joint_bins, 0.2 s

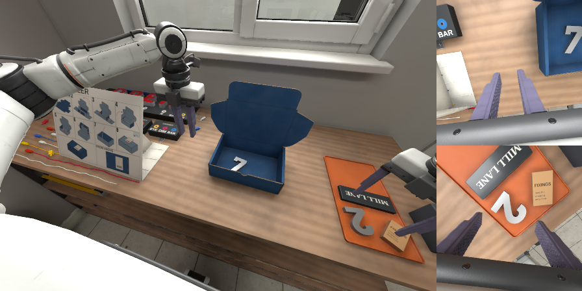R joints 81 65 -78 109 -92 95 -86, 428 -322 878, 0 0 -100, -77 -64 -1, 98. L joints 94 47 -83 94 93 -100 48, 488 250 942, 0 0 -100, 0 -100 0, 30. Torso joints 304. Base. Camera 147 26 1275, 67 22 -71, 32 -95 0

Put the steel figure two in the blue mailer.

125 128 127 128 125 124 128 196 128 128 128 128 128 128 128 61 128 128 128 128
